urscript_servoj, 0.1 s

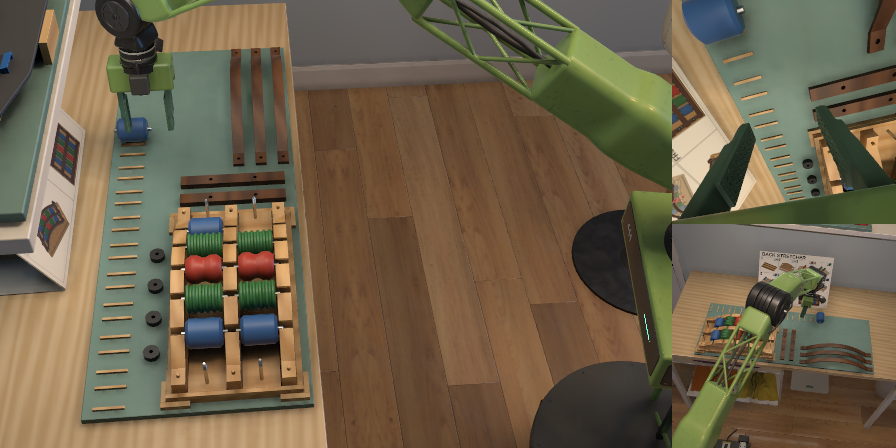R joints 14 58 64 7 62 -117, 1050 -211 917, -3 12 -99, -98 -18 1, 66. Torso joints 648. Base. Camera 605 1011 2001, 5 -68 -73, -100 -9 1
servoj([0.2369, 1.0095, 1.1096, 0.1300, 1.0828, -2.0488])
rq_move(93)
set_torso([0.648])
set_base([0.000, 0.000, 0.0000])

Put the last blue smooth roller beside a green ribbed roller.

servoj([0.2556, 1.0655, 0.9730, 0.0675, 1.1315, -2.0328])
set_base([0.000, 0.000, -0.0001])
